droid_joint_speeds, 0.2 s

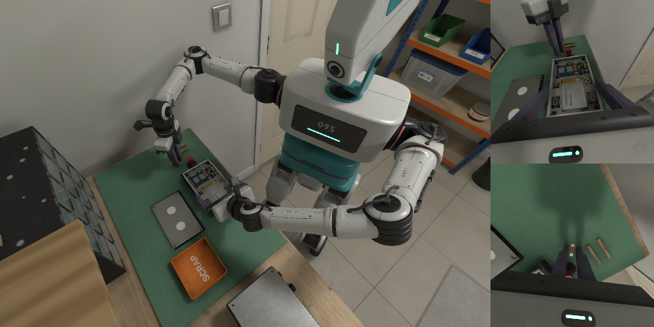R joints 91 94 -91 114 -90 90 -95, 337 -470 901, 0 0 -100, -91 -42 0, 20. L joints 98 -4 -117 75 -10 34 -83, 374 -257 928, -29 -77 -56, -93 35 0, 116. Torso joints 335. Base. Camera 680 64 1648, -51 -32 -80, -53 85 0

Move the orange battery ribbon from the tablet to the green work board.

[0.08, -0.01, 0.15, 0.03, 0.08, 0.21, -0.26, 0.85, 0.00, 0.00, 0.00, 0.00, 0.00, 0.00, 0.00, 0.17, 0.000, 0.000, 0.000, 0.00]
